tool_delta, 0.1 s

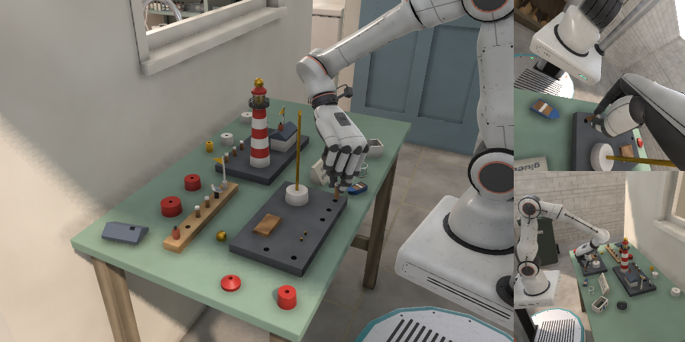R 195 586 912, -14 98 -14, 53 -4 -84, 0, tips 21 50 177, 23 78 179, 9 64 89, -14 61 80, -31 60 72. Base. Camera 666, -1 51 86, 100 2 0

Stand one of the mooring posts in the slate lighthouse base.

R499499502501499500500t502510497i501489497m500500500r500500500l501500500 B500500500
